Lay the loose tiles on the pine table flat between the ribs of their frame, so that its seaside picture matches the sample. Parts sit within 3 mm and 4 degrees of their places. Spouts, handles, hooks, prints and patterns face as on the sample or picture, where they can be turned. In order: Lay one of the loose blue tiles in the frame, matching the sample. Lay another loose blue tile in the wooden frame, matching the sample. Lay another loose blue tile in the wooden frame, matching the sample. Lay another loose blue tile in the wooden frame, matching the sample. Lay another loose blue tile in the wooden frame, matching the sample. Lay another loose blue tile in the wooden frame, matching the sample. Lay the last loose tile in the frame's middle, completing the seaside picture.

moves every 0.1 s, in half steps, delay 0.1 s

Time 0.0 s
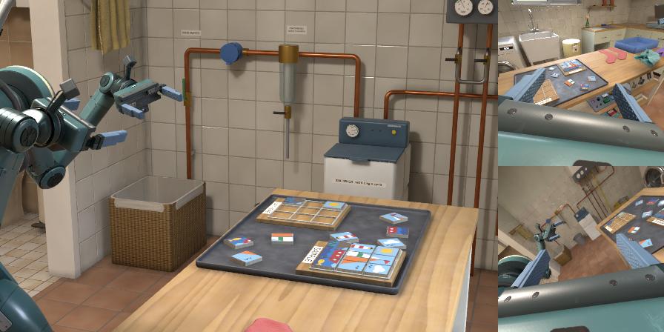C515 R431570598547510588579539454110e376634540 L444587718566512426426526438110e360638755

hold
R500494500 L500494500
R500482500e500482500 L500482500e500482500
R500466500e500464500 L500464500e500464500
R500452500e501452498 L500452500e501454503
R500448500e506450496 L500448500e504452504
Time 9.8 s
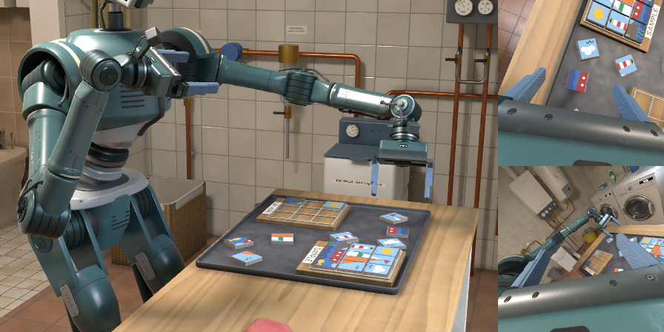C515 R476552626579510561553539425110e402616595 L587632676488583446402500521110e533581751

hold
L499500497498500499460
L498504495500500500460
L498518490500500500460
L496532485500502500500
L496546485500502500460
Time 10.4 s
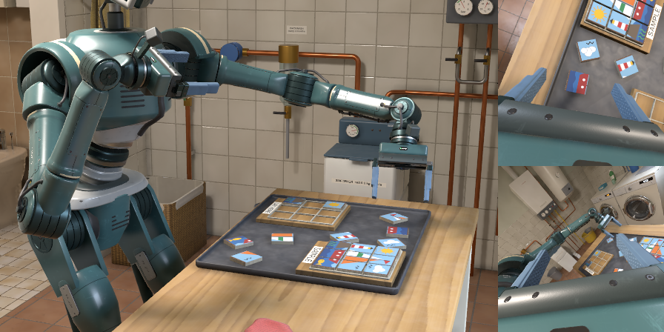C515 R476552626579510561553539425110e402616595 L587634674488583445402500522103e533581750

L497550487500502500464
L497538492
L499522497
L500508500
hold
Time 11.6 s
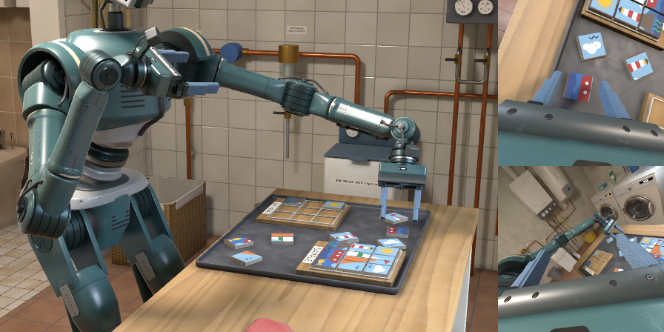C515 R476552626579510561553539425110e402616595 L586645672487583445403500523063e532586743

L499526502
L499520502
L500512500
L501506498
hold
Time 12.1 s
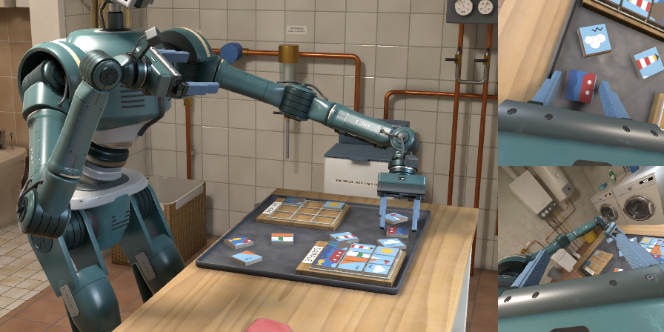C515 R476552626579510561553539425110e402616595 L586651672487583445403500523063e531589741

hold
hold
L500500500500502500485
hold
L500500500500500500500
hold
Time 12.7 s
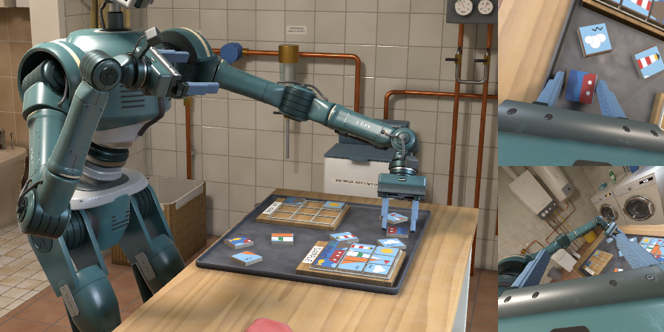C515 R476552626579510561553539425110e402616595 L586651672486583446403500524050e531589739

hold
hold
Le501494503
Le505484503
Le506478501
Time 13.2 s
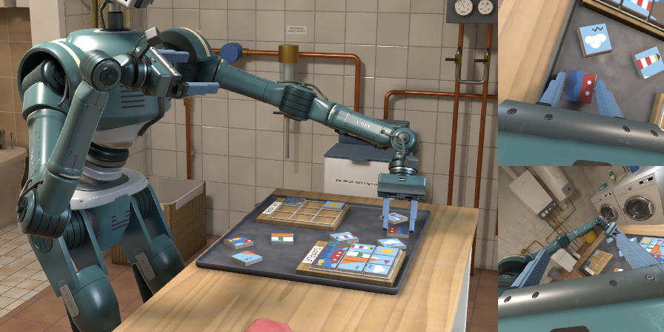C515 R476552626579510561553539425110e402616595 L586651672487583445403500523049e531588740

hold
Le503482499
L501498498
Le503478495
hold
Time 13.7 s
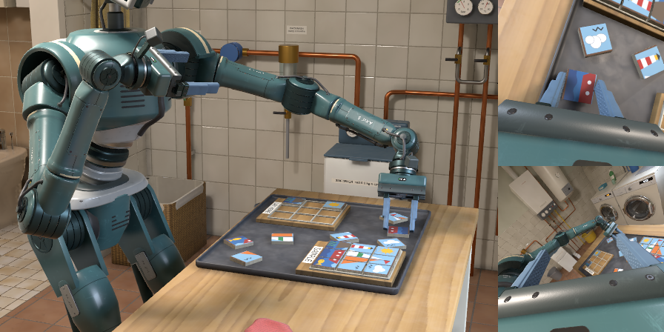C515 R476552626579510561553539425110e402616595 L586651672487583446403500523049e532584740

L502498501e503480495
Le502480492
L502498501499500497500e505476494
L500496500e504482500
L500490500500500500500e503492504
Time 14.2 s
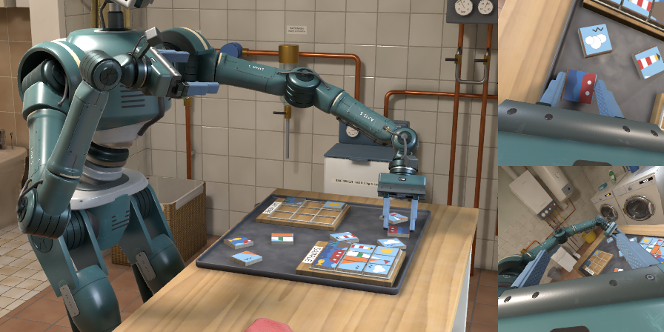C515 R476552626579510561553539425110e402616595 L586651672487583446403500523049e533578738

L499480502499498502500
L496464503497494501500
L492456507494482499500
L482458513488468501500
L472468520483456503500
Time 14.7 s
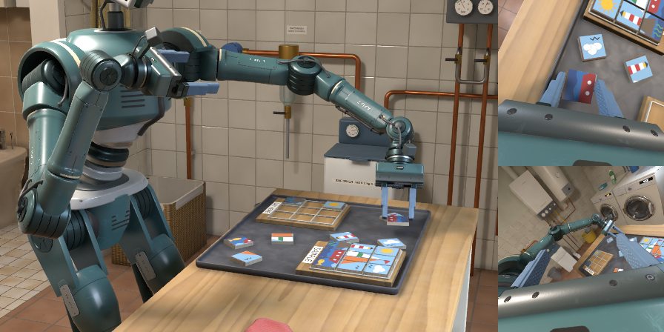C515 R476552626579510561553539425110e402616595 L585643673492581442401501514049e535572746

L464478522479448501500
L463486520480452499500
Re500502500 L474490512486468497500e490466542
L484494505492482498500e495472513
L489498504496488500500
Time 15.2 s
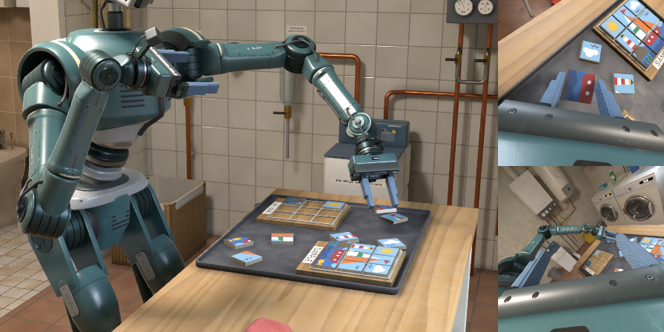C515 R476552626579510561553539425110e402616595 L578638678517571432403501477049e532561768

L490498506496488500500
L490498506496486498500
L491496504496486498500
L488494501494488499500
L488494501492488498500
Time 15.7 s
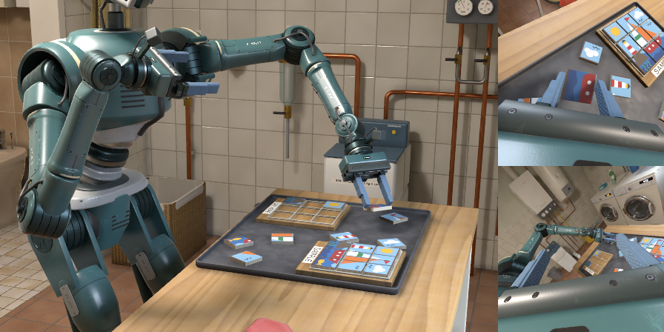C515 R476552626579510561553539425110e403616595 L575638680526568432406500465049e532555769

L490496506495486497500e497486505
L488496510495478497500e495496515
L480498517494468495500e491516536
L475500523494460495500e489530544
L470498523494460495500e489536539
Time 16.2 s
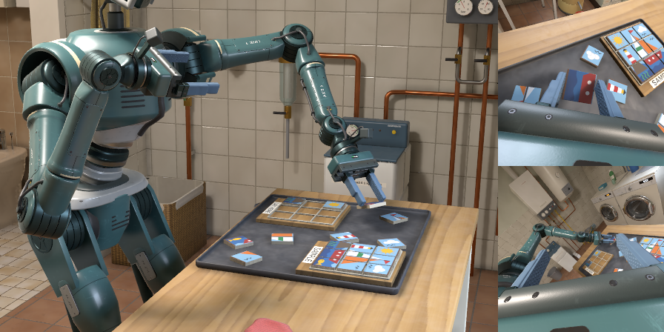C515 R476552626579510561553540425110e402616595 L571637682541563434415500447049e530554772

L466494523492450494500e494540521
L460492527493440492500e500546509
L458492530494436490500e505554487
L457494532497434492500
L456496529498434495500
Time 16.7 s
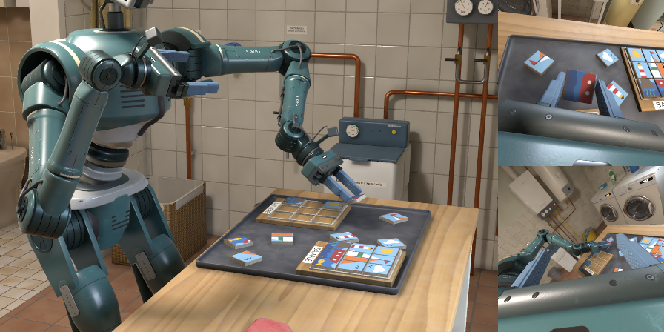C515 R476552626579510561553539425110e403616595 L561635689572556459451500413049e529565777

L456498529501434498500
L455502531502434501500
L455502531502434505500e511526416
L456504529501434507500e506524425
L456506529499434511500e500526437
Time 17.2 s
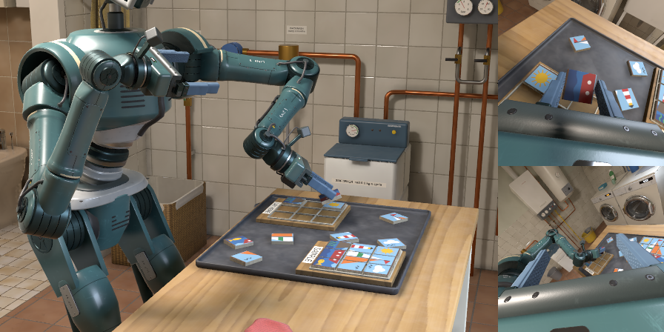C515 R476552626579510561553539425110e403616595 L548635697581558507509500400049e534574758

L453508530495434513500e500510446
L453508530493434514500e501492453
L453510530492434516500e503480468
L453512530487434518500e503470481
L451514531482434518500e503466495
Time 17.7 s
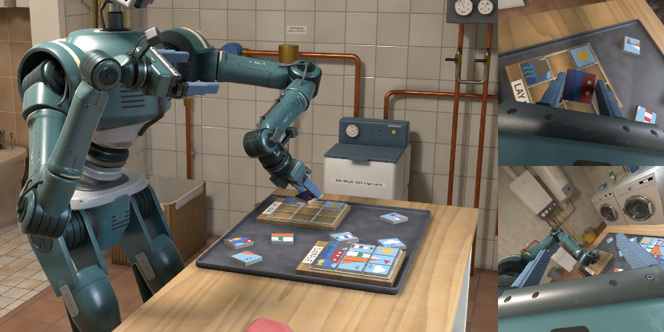C515 R476552626579510561553539425110e402616595 L536638705556569546563500423049e534575745

L452512529481436515500e504466511
L456512525482442513500e503470517
L465510520484452510500e501484525
L478506513488470505500e500496527
L487504507495486502500
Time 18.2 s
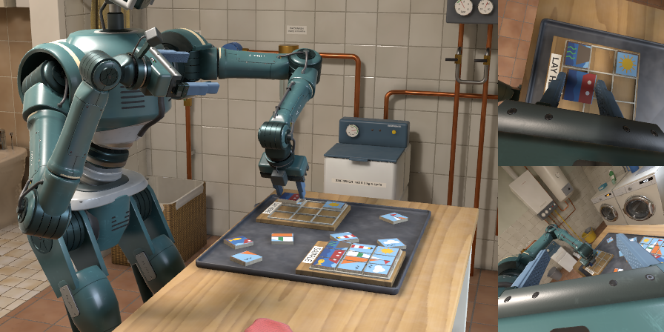C515 R476552626579510561553539425110e403616595 L526641711523581553592500461049e535567748

hold
L500500500
hold
hold
L500506504
L501512507
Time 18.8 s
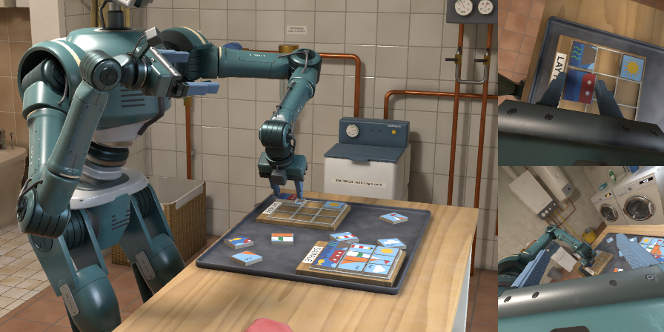C515 R476552626579510561553539425110e402616595 L524642712519583553594500466049e535567750

L501520512500502500500
L503526513500504500500
L500526509
L500522504
L500514500
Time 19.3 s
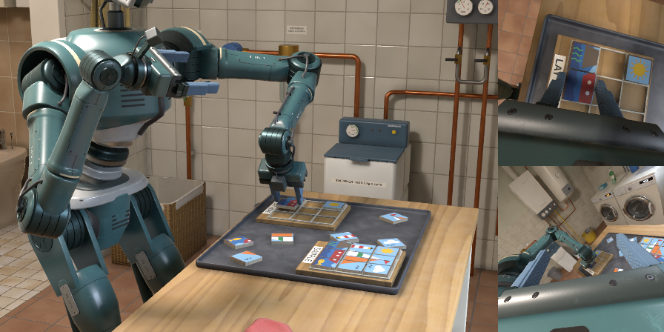C515 R476552626579510561553539425110e402616595 L525647715520583552594500465049e535570751

L500508500
hold
hold
L500500500
hold
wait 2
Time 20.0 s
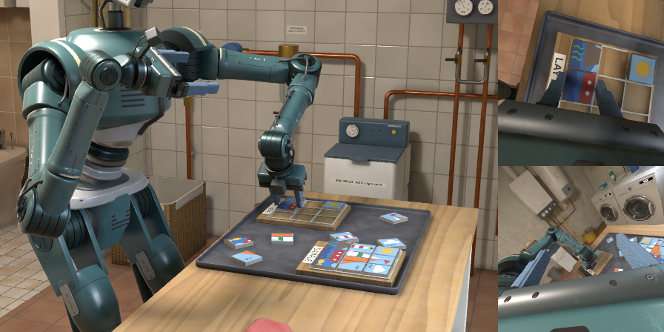C515 R476552626579510561553539425110e402616595 L524648715520583552594500465049e535571751

L500500500500500500509
hold
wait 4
L500498500
L500494500500500500503
L504482496500502500500
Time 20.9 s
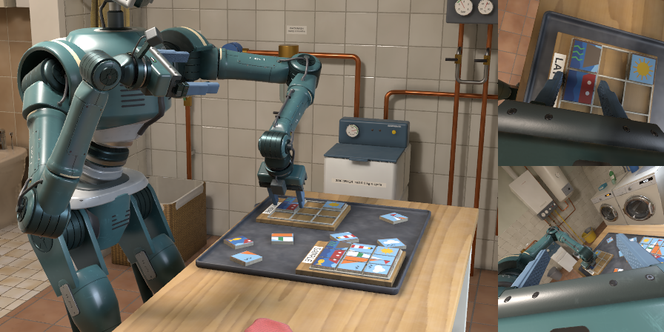C515 R476552626579510561553539425110e402616595 L524648715520583552594500465058e535571751

L510472489502504501500
L528470471504514500500
L548476450506524496500
L565486432507532495500
L575494422510536494500
